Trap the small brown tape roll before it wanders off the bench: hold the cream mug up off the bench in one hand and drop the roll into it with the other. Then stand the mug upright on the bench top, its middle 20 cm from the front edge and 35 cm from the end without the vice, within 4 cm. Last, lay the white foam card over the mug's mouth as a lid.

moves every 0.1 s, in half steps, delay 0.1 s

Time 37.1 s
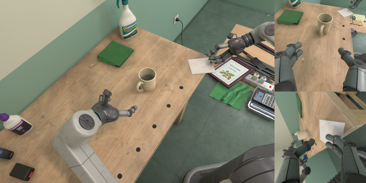C557 R586669404413548490548588505028t500477645i512522646m488522646e694649332 L477649334534566567589500454098t500558646i512443647m488443647e506655228

R552530478494500540500
R541538480494500540500
R524540482497502536500
R511540487499502530500
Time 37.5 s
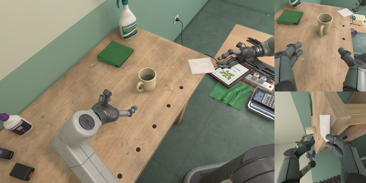C557 R596674400403521490521598502028t500477645i512522646m488522646e699657321 L477649333534566567589500454098t500558646i512443647m488443647e506655228

R500536491498500522500
R497530495498498517500
R498518496499500510500
hold
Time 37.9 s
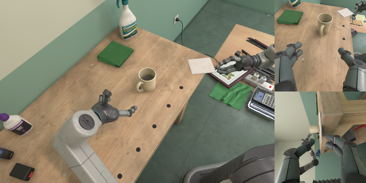C557 R597682398401504490504600500028t500477645i512522646m488522646e693661317 L477649334534566567589500454098t500558646i512443647m488443647e506655228

hold
hold
R483498494
R464496488t500502500i500498500m500498500
